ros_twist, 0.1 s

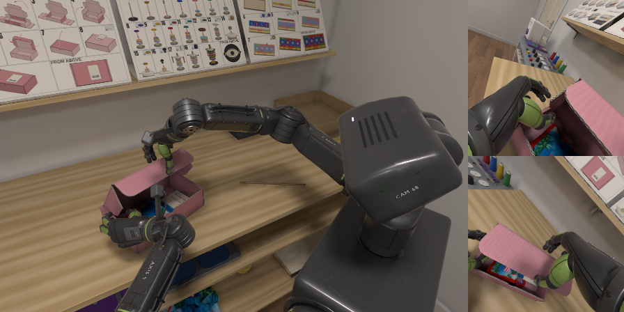R 595 -27 968, 8 1 -100, 100 -6 8, 60, tips 15 9 124, 23 84 126, 6 85 125, -10 40 66, -21 40 59. L 611 115 867, 84 -36 -40, -40 -92 0, 32, tips 15 -23 124, 24 -71 125, 6 -70 125, -10 -40 66, -22 -40 59. Base. Camera 27 387 1466, 49 -66 -57, -79 -61 2

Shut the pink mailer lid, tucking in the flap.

right_twist: {linear: {x: 0.000, y: 0.000, z: 0.000}, angular: {x: 0.00, y: 0.00, z: 0.00}}
right_gripper: {position: 0.060}
right_thumb: {thumb_x: 0.000, thumb_y: 0.000, thumb_z: 0.000}
right_index: {index_x: 0.000, index_y: 0.000, index_z: 0.000}
right_middle: {middle_x: 0.000, middle_y: 0.000, middle_z: 0.000}
right_ring: {ring_x: 0.000, ring_y: 0.000, ring_z: 0.000}
right_little: {little_x: 0.000, little_y: 0.000, little_z: 0.000}
left_twist: {linear: {x: -0.040, y: 0.001, z: 0.010}, angular: {x: 0.00, y: 0.00, z: 0.00}}
left_gripper: {position: 0.032}
left_thumb: {thumb_x: 0.000, thumb_y: 0.000, thumb_z: 0.000}
left_index: {index_x: 0.000, index_y: 0.000, index_z: 0.000}
left_middle: {middle_x: 0.000, middle_y: 0.000, middle_z: 0.000}
left_ring: {ring_x: 0.000, ring_y: 0.000, ring_z: 0.000}
left_little: {little_x: 0.000, little_y: 0.000, little_z: 0.000}
cmd_vel: {linear: {x: 0.000, y: 0.000}, angular: {z: 0.00}}
